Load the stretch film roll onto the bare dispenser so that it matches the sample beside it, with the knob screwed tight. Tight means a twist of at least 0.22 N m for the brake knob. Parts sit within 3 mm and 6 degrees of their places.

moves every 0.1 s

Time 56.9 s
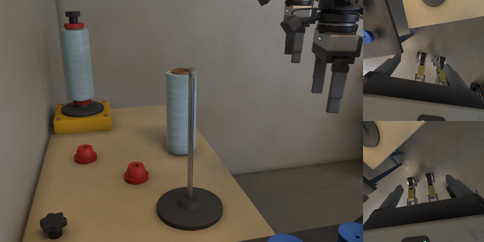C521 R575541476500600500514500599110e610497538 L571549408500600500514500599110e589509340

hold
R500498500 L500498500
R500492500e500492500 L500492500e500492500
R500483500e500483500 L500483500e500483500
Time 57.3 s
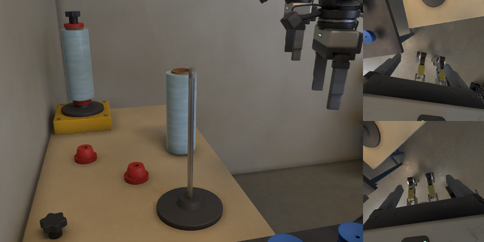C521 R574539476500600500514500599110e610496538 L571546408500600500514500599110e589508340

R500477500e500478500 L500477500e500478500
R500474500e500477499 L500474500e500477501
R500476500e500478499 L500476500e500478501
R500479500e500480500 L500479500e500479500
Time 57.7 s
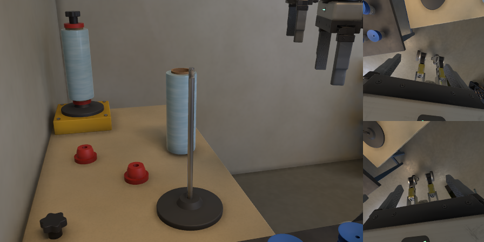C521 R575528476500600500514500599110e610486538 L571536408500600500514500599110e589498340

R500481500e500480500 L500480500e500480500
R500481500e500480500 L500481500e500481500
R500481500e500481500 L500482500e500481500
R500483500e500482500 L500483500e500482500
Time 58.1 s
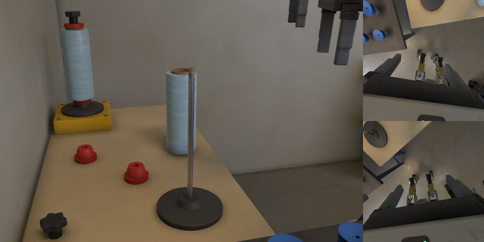C521 R575519476500600500514500599110e610477538 L571527408500600500514500599110e589489340

R500489500e499484501 L500488500e500484499
hold
L500500500
R500500500
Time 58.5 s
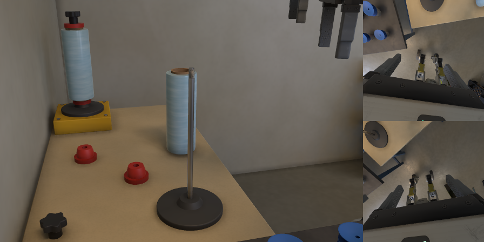C521 R575518476500600500514500599110e610473538 L571525408500600500514500599110e589485340

hold
hold
B501500499
B505500493
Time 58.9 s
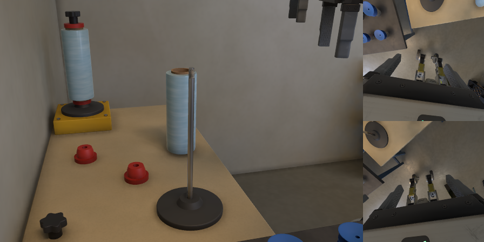C521 R575517476500600500514500599110e610473538 L570525408500600500514500599110e588485340

B513500484
B522499473
B530499463
R499501502 B537499454
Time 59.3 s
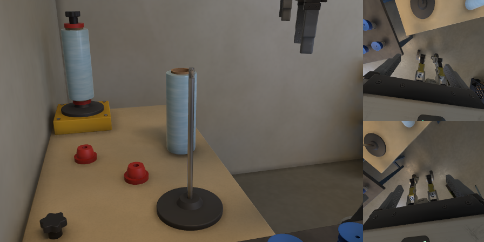C521 R568517486500600500523500597110e609473544 L558525419500600500523500597110e573485348

L499500501 B544498445
B549497438
B553497433
R500500501 B557496428
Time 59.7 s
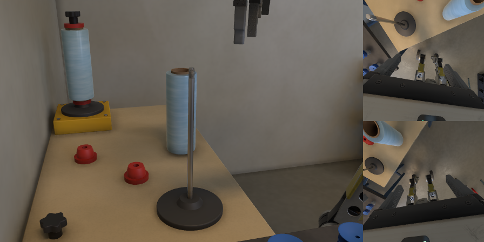C521 R558517510500600500542500591110e609473558 L535525446500600500541500591110e537485372

L501500501 B560496424
B562495422
B563495422
B562495422
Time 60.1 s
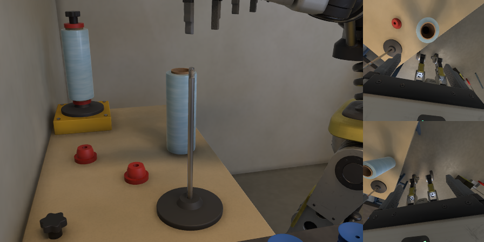C521 R552517541500600500562500578110e614473575 L514525485500600500562500578110e499485412

B560496424
B557496428
B553497433
B548497439
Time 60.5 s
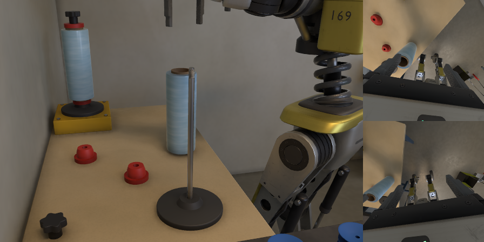C521 R554518570500600500578500563110e621473590 L504525523500600500577500563110e473485456

B542498446
B536499455
B529499464
L499500498 B521499473
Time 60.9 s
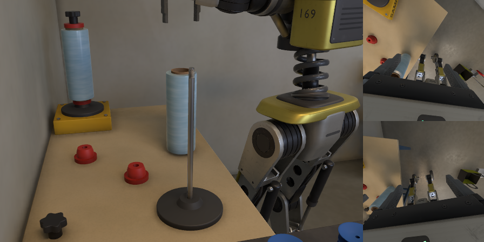C521 R557518587500600500585500552110e627473599 L502525547500600500585500553110e462485487

R500499499 B513500483
L500499498
R499499498 B501500502
B500500507
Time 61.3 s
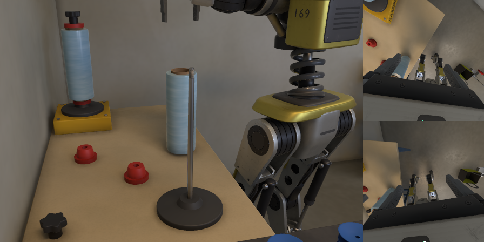C521 R557517588500600500586500551110e628473600 L502525549500600500586500551110e460485493

B500500507
hold
hold
hold
hold
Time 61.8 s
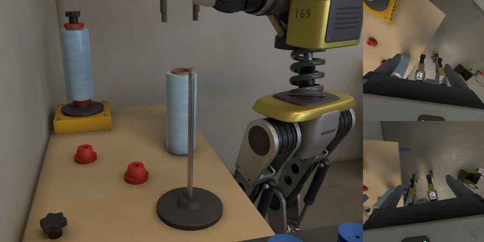C521 R557517588500600500585500552110e627473601 L502525549500600500585500552110e460485491

B497500501
B493500502
B494500501
hold
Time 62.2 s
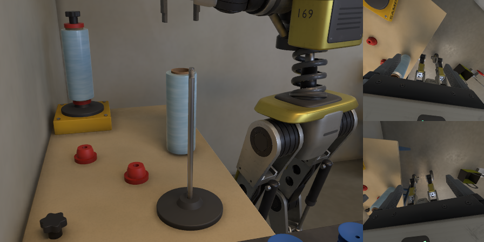C521 R557517586500600500585500552110e628473599 L502525546500600500585500552110e461485489

hold
hold
hold
hold
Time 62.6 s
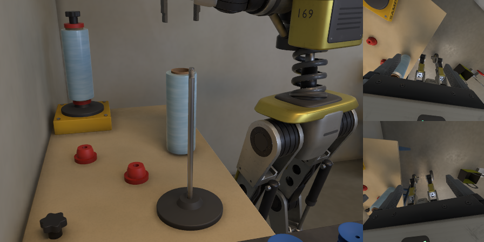C521 R557517587500600500585500552110e628473599 L502525547500600500585500552110e461485489

hold
hold
hold
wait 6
B498500503
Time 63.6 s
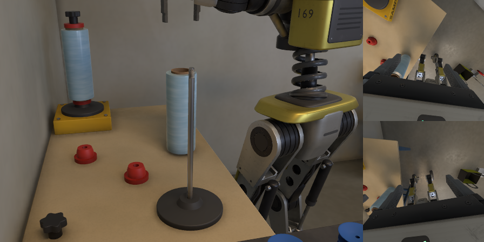C521 R557517587500600500585500552110e628473599 L502525547500600500585500552110e461485489

B491500515
B480499533
L500499497 B470499549
R500499497 B465499556
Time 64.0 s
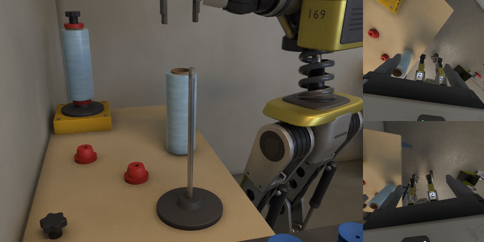C521 R553517578500600500580500560110e622473596 L502525533500600500580500560110e466485472

B467498554
B473498545
B483499529
B494500512
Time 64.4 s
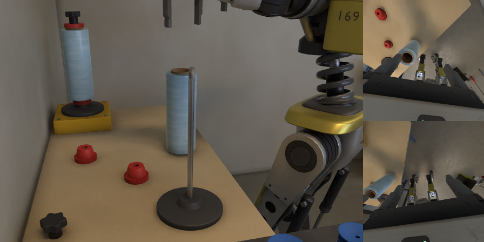C521 R549517562500600500571500570110e614473590 L504525510500600500571500570110e477485445

R500501502 L499501502 B500500505
B501500510
B500500520
R499499498 B499500529
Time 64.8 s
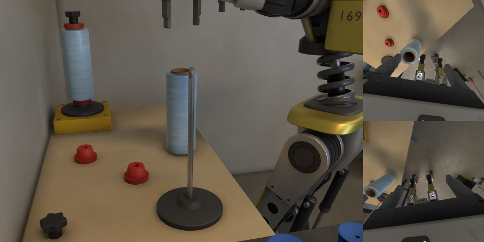C521 R546517561500600500569500573110e610473591 L503525508500600500569500573110e478485441

B499500536
B499500543
L500500499 B498500549
B498500555
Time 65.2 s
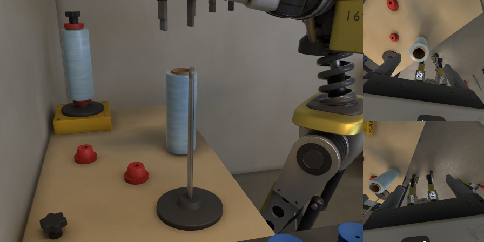C521 R535517553500600500559500581110e595473591 L500525495500600500559500581110e483485426

B498500561
B498500566
B498500570
B498500574
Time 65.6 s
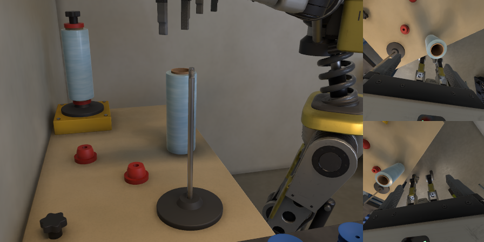C521 R521517538500600500542500591110e573473587 L498525474500600500542500591110e496485403

R500500499 B498500577
B498500579
B498500581
B498500582
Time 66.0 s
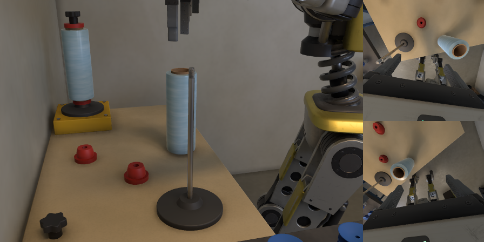C521 R509517517500600500518500598110e547473577 L502525449500600500518500598110e517485380

L500500499 B498500582
B498500581
L500500500 B498499579
B498499577
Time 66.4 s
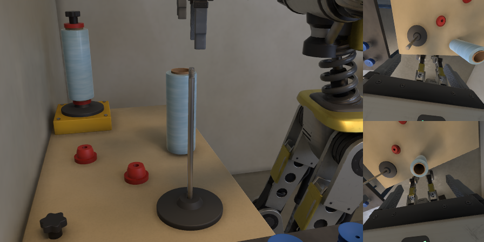C521 R502517493500600500494500600110e524473561 L512525425500600500493500600110e544485362

B498500574
B498500571
B498500566
B498500561
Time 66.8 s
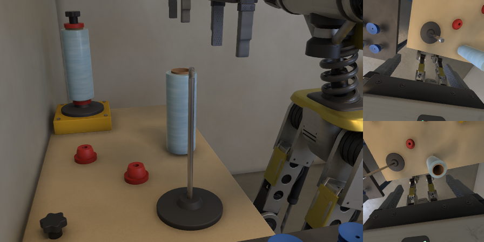C521 R501517471500600500472500596110e507473542 L526525407500600500472500596110e570485353

B498500556
B499500550
B499500543
R499500501 L499500501 B499500536
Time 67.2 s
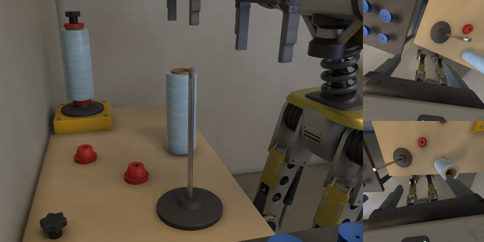C521 R503517455500600500457500590110e498473527 L537525396500600500457500590110e590485349

B499500529
B500500521
B500500513
R500500501 L499500500
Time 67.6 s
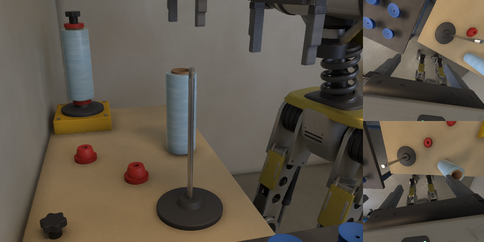C521 R505517449500600500451500587110e495473520 L543525392500600500451500587110e598485349

hold
hold
hold
hold
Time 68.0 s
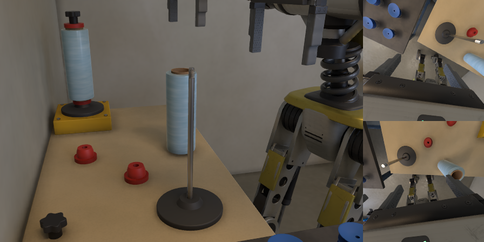C521 R505517449500600500451500587110e495473520 L543525392500600500451500587110e598485349

R493503498498499502484 L500504506500501500484
R484507495495499504500 L499510514500503501500
R471514491491498507500 L497519524500505502500
R459519487487497511500 L497526534500506502500
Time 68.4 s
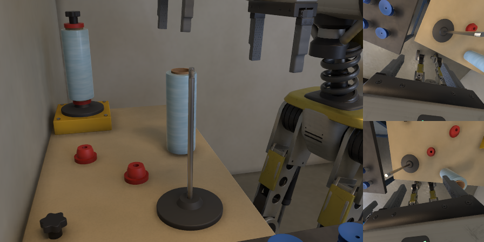C521 R496522446492599490449505586094e494476522 L542531400498600500456499590094e595486350

R452521485485496514500 L497531540500507502500
R451522485486496515500 L497532541499508503500
R453523488487496515500e498517515 L496532541499508503500
R455524491488496514500e499517516 L495532541500508503500
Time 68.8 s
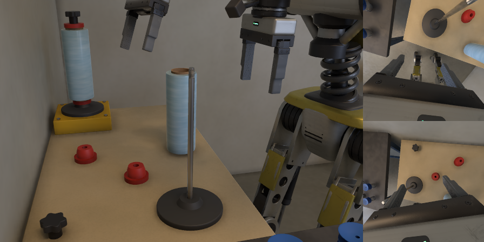C521 R475531440473591469442510581094e493484528 L541545418494600499467499594094e581491355

R459527497489496513500 L493532539500508504500
R463529503491496512500 L490531536499507506500
R469531510493496511500 L485531532499507507500
R473533515494496509500 L481531528498507508500e474512525
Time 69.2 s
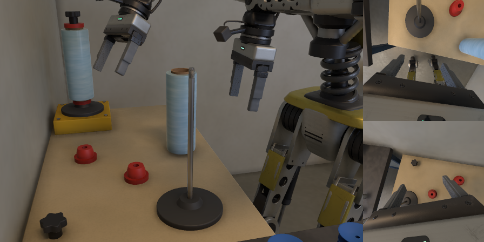C521 R460545442461581457435509576094e493493536 L535560434486599498478499597094e567498365

R478536521495496507500 L477530525498506509500
R481538526497496506500 L473529522498505510500
R484539529498495505500 L469530518498505512500
R485540531498495504500 L465529514498505513500
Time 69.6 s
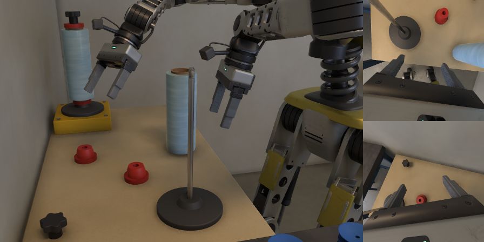C521 R452561454458575450429507570094e497502546 L523573443470595496486499599094e558504376

R486540531498496504500e510511519 L461529511498505515500
R486540531499496504500 L457528508498504516500
R485539531499496505500 L454528505498504517500
R485540531498496504500 L453527504498504518500
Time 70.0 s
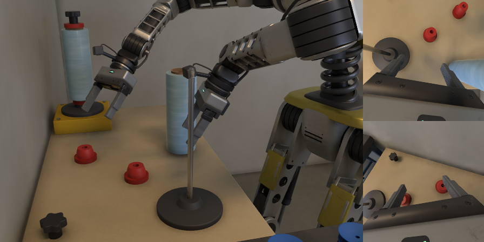C521 R445579468456571446425504566094e500507553 L504586447448585496493500600094e554512384

R486539530498496504500 L453526503499504517500
R487537529499496504500 L455525503499504516500
R489531525499497503500 L462521502499503514500
R490523519499497503500 L471516501500502512500
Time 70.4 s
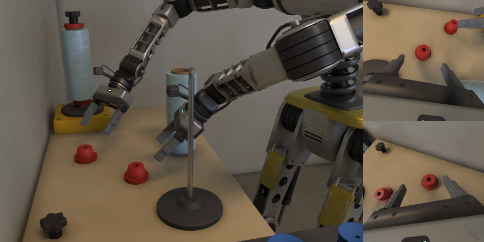C521 R440594479456568441421501561094e501510553 L486596449430572498498500600094e553522392

R494516513e495500491 L480511499500501508500
R496509507500499501500 L488507499500501505500
R499505504 L494502498
R499501501
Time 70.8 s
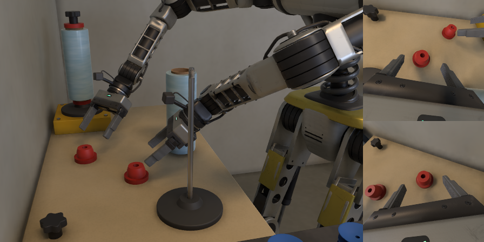C521 R438598482456567441420500560094e499510551 L482598449426567500500500600094e554526395

L499500498
hold
hold
hold
L495507500
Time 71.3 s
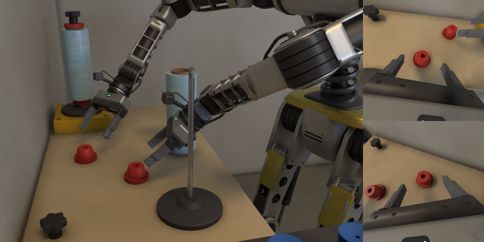C521 R438598482456567441420500560094e499510550 L482598449426567499499500600094e554526394

L490515499
L486521500e499509516
L484523500e499509519
L485521500e500511519
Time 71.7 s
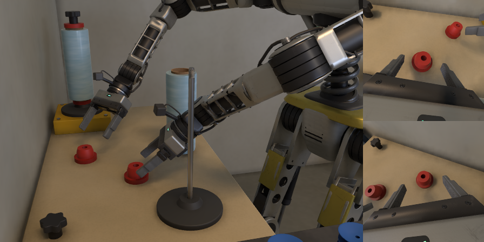C521 R438598482456567441420500560094e499510550 L476607449426567499499500600094e553530401

L488518499e501511517
L491513500
L495508500
L498503500
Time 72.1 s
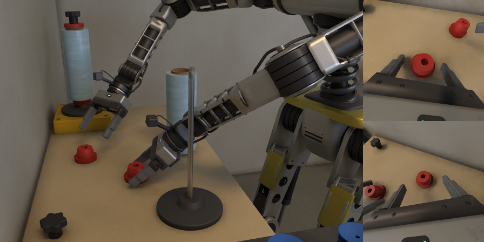C521 R438598482456567441420500560094e499510550 L472613449426567500499500600094e554534407

hold
L500500500
L500500500500500500460
L500500500500500500460
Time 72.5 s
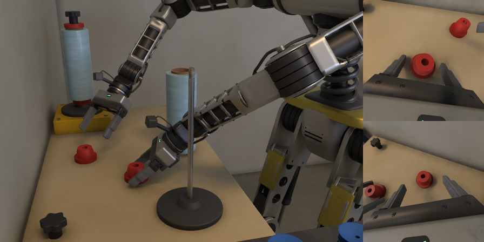C521 R438598482456567441420500560094e499510550 L471613448426567499499500600071e554534407

L500500500500500500461
hold
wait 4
L500489500
L500477500
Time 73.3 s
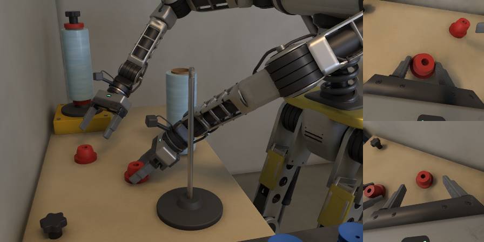C521 R438598482456567441420500560094e499510550 L472611449426567499499500600063e554533406

L499463499500498500500
L499453499500496500500
L500448498500495500500
L500446498500494500500
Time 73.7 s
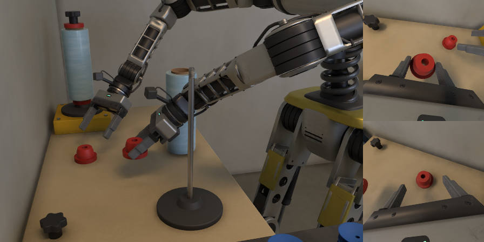C521 R438598482456567441420500560094e499510550 L472592448426567496495500600063e550521399

L499446498500493500500
L499446499500493500500
L499445498500493500500
L499445498500494500500
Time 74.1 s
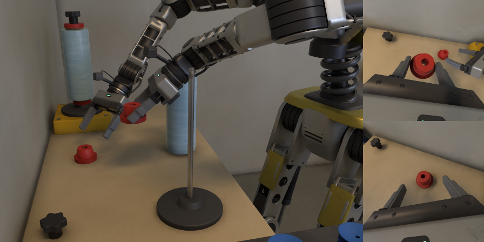C521 R438598482456567441420500560094e499510550 L471568447427567488484500599063e548507396

L499446498500494500500
L500446498500494500500
L502448495
L505452492500500500500
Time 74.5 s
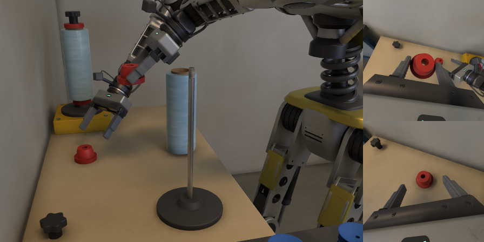C521 R438598482456567441420500560094e499510550 L472544446428567483477500597063e549493395

L510457487500506500500
L515462482500512500500
L521468476500518500500e530487451
L526474472500524500500
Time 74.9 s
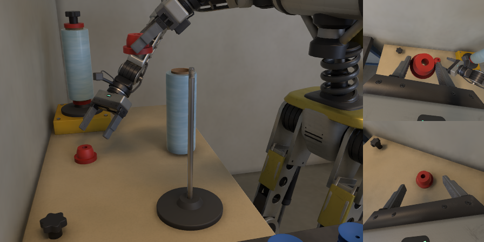C521 R438598482456567441420500560094e499510550 L478527438426567496494500600063e557484380

L530479469500526500500
L534485469500526500500
R500500500 L537495470500525500500
L538504471500523500500
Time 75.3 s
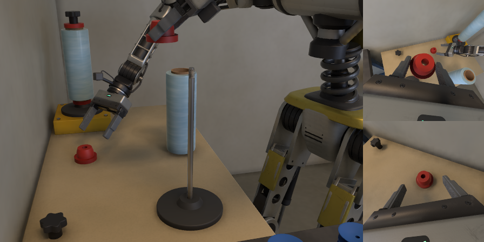C521 R438598482456567441420500560094e499510551 L493521425430567524532500595063e579484358

L536511475500519500500
L532513479501516500500
L523511485500511500500
L514508491500506500500
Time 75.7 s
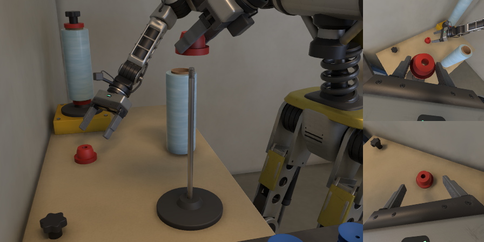C521 R438598482456567441420500560094e499510551 L507525415437566540554500584063e597491348

L506504496500503499500
hold
hold
hold
